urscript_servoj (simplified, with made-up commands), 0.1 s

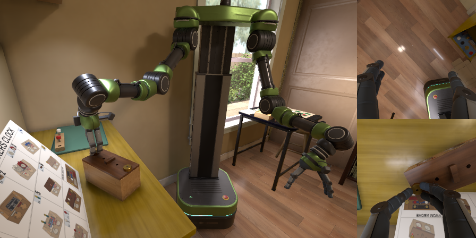R joints 27 50 49 -39 -111 -78, 613 -565 936, 0 0 -100, 77 64 0, 14, tips 0 -16 145, 12 15 146, -12 15 146. L joints 16 22 68 41 -100 58, 613 282 766, 22 -6 -97, -25 -97 0, 126, tips 0 75 145, 12 -74 147, -12 -74 147. Torso joints 615. Base. Camera 1159 -273 1258, -94 2 -34, 1 100 3
right: servoj([0.4741, 0.8688, 0.8613, -0.6861, -1.9430, -1.3576])
right: rq_move(227)
right: set_thumb([0.000, -0.016, 0.145])
right: set_index([0.012, 0.015, 0.146])
right: set_middle([-0.012, 0.015, 0.146])
left: servoj([0.2792, 0.3846, 1.1824, 0.7135, -1.7392, 1.0155])
left: rq_move(0)
left: set_thumb([0.000, 0.075, 0.145])
left: set_index([0.012, -0.074, 0.147])
left: set_middle([-0.012, -0.074, 0.147])
set_torso([0.615])
set_base([0.000, 0.000, 0.0000])

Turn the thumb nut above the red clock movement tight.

right: servoj([0.4669, 0.7999, 1.0098, -0.7177, -1.8466, -1.6071])
right: rq_move(229)
right: set_thumb([0.000, -0.016, 0.146])
right: set_index([0.012, 0.015, 0.147])
left: servoj([0.2801, 0.3819, 1.1885, 0.7142, -1.7419, 1.0167])
set_base([0.000, 0.000, 0.0002])
